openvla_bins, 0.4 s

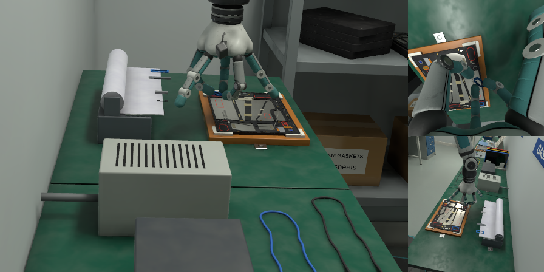R 33 -76 1324, -6 93 37, -51 -35 79, 25, tips 0 -19 131, 111 -36 129, 14 16 132, -14 16 132, -103 -34 137. Base. Camera 488, 6 -93 -37

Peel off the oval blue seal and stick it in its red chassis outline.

147 153 107 123 207 159 37 128 128 128 128 128 128 128 128 128 128 128 128 128 128 128 128 128 128
